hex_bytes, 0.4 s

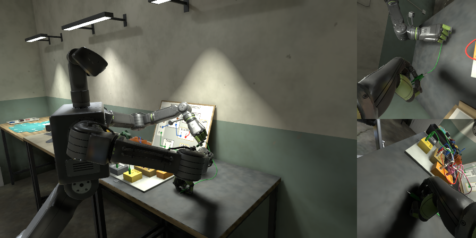R 4 569 1018, 0 100 0, -79 0 62, 12, tips 18 28 106, 18 66 107, 6 43 74, -10 40 67, -21 39 59. L 108 406 1204, 42 91 5, -14 1 99, 1, tips 18 -34 106, 19 -55 108, 7 -45 63, -10 -43 56, -22 -41 51. Base. Camera 564, -1 21 98, 100 4 0

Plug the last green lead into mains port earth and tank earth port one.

7F97FE7D2800800800F248028418098047C980E8008008008008008008008008007FC7FA804800800800FFF800800800800800800800800800800800800800800800800800800
